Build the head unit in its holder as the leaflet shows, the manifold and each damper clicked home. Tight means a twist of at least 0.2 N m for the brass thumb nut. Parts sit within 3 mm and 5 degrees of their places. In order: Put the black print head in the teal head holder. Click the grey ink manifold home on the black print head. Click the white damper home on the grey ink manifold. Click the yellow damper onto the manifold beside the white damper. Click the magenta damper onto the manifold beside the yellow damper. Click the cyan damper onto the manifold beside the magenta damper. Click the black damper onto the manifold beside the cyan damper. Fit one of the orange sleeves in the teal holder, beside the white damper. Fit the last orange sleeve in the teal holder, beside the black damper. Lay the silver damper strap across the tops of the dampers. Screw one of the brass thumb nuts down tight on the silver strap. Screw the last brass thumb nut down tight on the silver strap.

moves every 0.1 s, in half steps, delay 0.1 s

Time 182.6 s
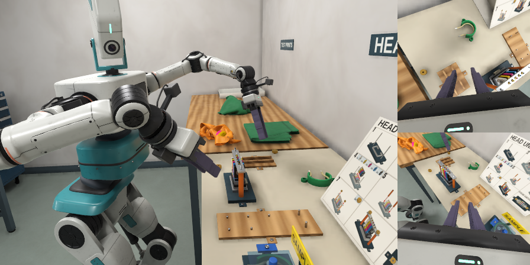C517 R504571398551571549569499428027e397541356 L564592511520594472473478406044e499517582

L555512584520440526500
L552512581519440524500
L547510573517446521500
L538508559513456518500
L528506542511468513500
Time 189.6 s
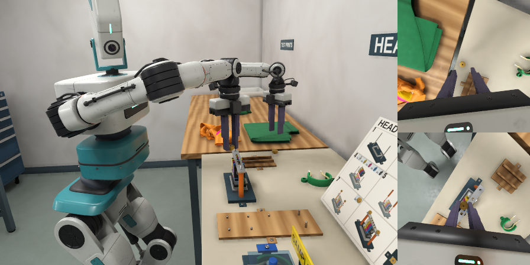C517 R524585466500600501590500543024e479518408 L581595538500600500543500410044e509527557

R518492415
R515498432
R511506454
R507512474
R504514489
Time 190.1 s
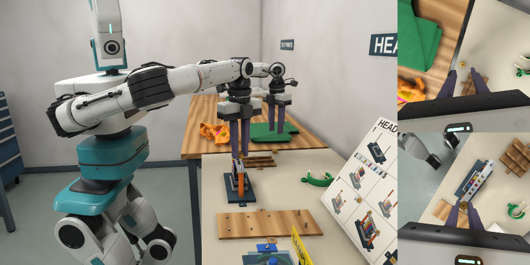C517 R528584447500600500590500544024e474520396 L581595538500600500543500410044e509527557

R501514497
R500510500
R500506500
hold
hold
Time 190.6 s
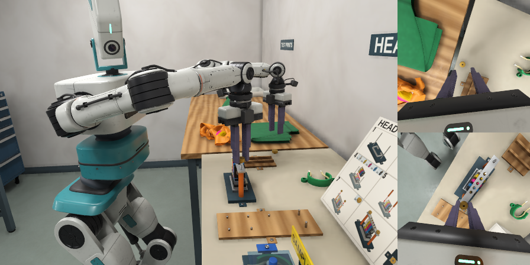C517 R529587446500600500590500543024e474521395 L581595538500600500543500410044e509527557

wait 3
R501502502
R500504500
R500508500
R500510500
R500514500
R500516500
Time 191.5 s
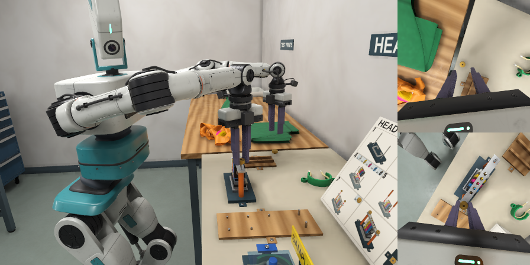C517 R529589446500600500590500543024e474522395 L581595538500600500543500410044e509527557

R500516500
R500512500
R500508500
hold
hold
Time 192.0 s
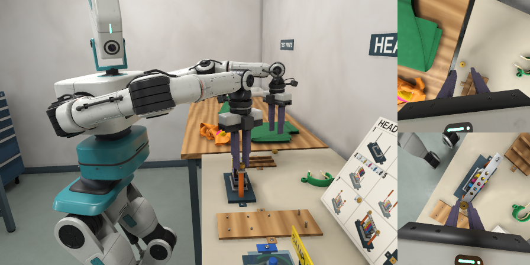C517 R529592446500600500590500543024e475523394 L581595538500600500543500410044e509527557

R500504500500522500500
R500504500500548500500e499490503
R500502500500576500500
R500502500500598500500
R500502500500606500500
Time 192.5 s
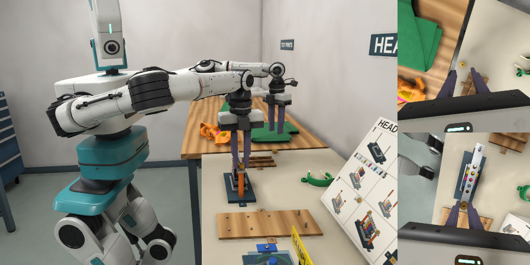C517 R529592446500600500600500500023e474522395 L581595538500600500543500410044e509527557

R500502500500606500500
R500502500500606500500e497486504
R500502500500606500500
R500502500500606500500
R500502500500606500500e496482506 L500500500
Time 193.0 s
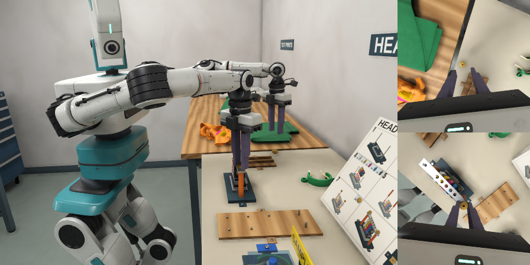C517 R529592446500600500552500415023e474519396 L581595538500600500543500410044e509527557

R500502500500608500500
R500502500500608500500
R500502500500606500500
R500502500500606500500
R500502500500606500500e497482508
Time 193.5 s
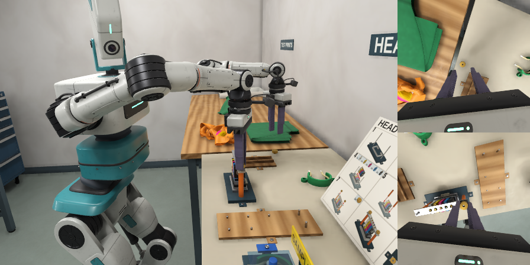C517 R529592446500600500454500411023e473514397 L581595538500600500543500410044e509527557

R500502500500606500500
R500502500500606500500
R500502500500608500500
R500502500500608500500e496478513
R500502500500602500511
